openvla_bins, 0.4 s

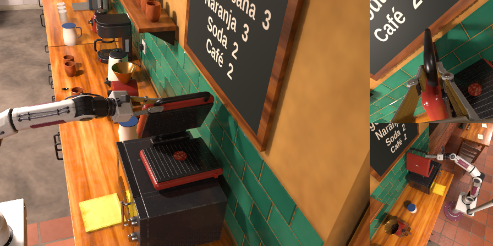R -102 -67 1418, 84 -6 54, 30 88 -36, 22. Camera 1395, 7 -80 -60

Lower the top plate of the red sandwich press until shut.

143 179 114 170 131 167 24
